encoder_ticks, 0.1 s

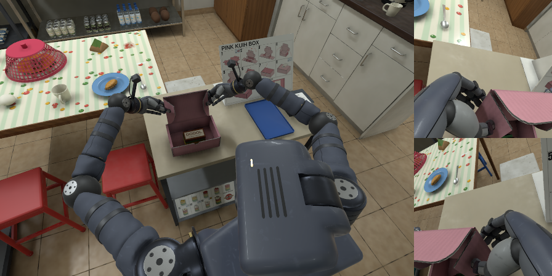R joints 75 39 -67 81 89 -55 74, 660 -89 928, -11 84 -52, 90 -14 -41, 31, tips 14 22 124, 21 69 125, 4 69 125, -13 69 122, -27 67 109. L joints 77 36 -67 71 99 -58 59, 671 92 929, -21 -83 -52, -91 -2 41, 30, tips 14 -23 124, 21 -67 126, 4 -69 126, -12 -70 122, -27 -76 109. Torso joints 566. Base. Camera 2 169 1596, 56 -22 -80, -34 -94 3
2904,2497,1286,2974,3065,1424,2892,31,14,22,124,21,69,125,4,69,125,-13,69,122,-27,67,109,2921,2457,1286,2861,3173,1387,2714,30,14,-23,124,21,-67,126,4,-69,126,-12,-70,122,-27,-76,109,566,0,0,2048

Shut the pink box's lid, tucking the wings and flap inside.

2898,2476,1294,2946,3085,1425,2851,24,15,24,124,21,64,125,4,64,125,-13,64,122,-27,62,109,2917,2433,1295,2829,3191,1377,2678,23,15,-24,124,21,-61,126,4,-64,126,-12,-65,122,-27,-72,109,566,0,0,2048
